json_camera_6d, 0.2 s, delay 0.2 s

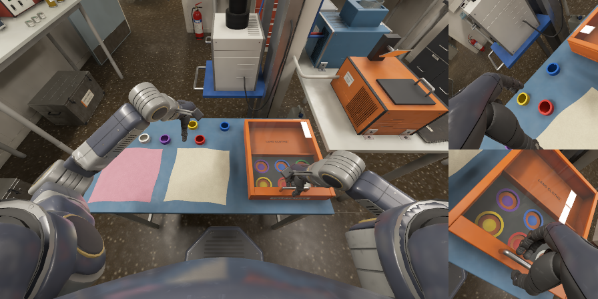R 241 138 577, 0 79 62, 0 -62 79, 25, tips 16 27 124, 23 67 125, 6 67 124, -10 40 65, -21 39 59. L -125 -87 608, 0 53 85, -27 82 -51, 96, tips 15 12 123, 23 -106 124, 6 -106 125, -10 -40 66, -22 -39 60. Base. Head 0 58. Camera 664, 0 -53 -85
{"right": {"position": [0.241, 0.138, 0.577], "rotation": [-1.000, -0.003, 0.002, 0.003, -0.618, 0.786], "gripper": 0.025, "thumb": [0.016, 0.027, 0.124], "index": [0.023, 0.067, 0.125], "middle": [0.006, 0.067, 0.124], "ring": [-0.010, 0.040, 0.065], "little": [-0.021, 0.039, 0.059]}, "left": {"position": [-0.125, -0.087, 0.608], "rotation": [0.964, 0.226, -0.142, -0.267, 0.817, -0.511], "gripper": 0.096, "thumb": [0.015, 0.012, 0.123], "index": [0.023, -0.106, 0.124], "middle": [0.006, -0.106, 0.125], "ring": [-0.010, -0.040, 0.066], "little": [-0.022, -0.039, 0.060]}, "base": [0.000, 0.000, 0.000], "head": [0.001, 1.011]}

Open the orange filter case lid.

{"right": {"position": [0.242, 0.137, 0.577], "rotation": [-1.000, -0.003, 0.002, 0.004, -0.619, 0.786], "gripper": 0.021, "thumb": [0.015, 0.030, 0.124], "index": [0.024, 0.064, 0.125], "middle": [0.006, 0.065, 0.125], "ring": [-0.010, 0.041, 0.066], "little": [-0.021, 0.039, 0.060]}, "left": {"position": [-0.125, -0.087, 0.608], "rotation": [0.964, 0.226, -0.142, -0.267, 0.817, -0.511], "gripper": 0.096, "thumb": [0.015, 0.012, 0.123], "index": [0.023, -0.106, 0.124], "middle": [0.005, -0.106, 0.125], "ring": [-0.010, -0.040, 0.066], "little": [-0.022, -0.039, 0.060]}, "base": [0.000, 0.000, 0.000], "head": [0.000, 1.011]}
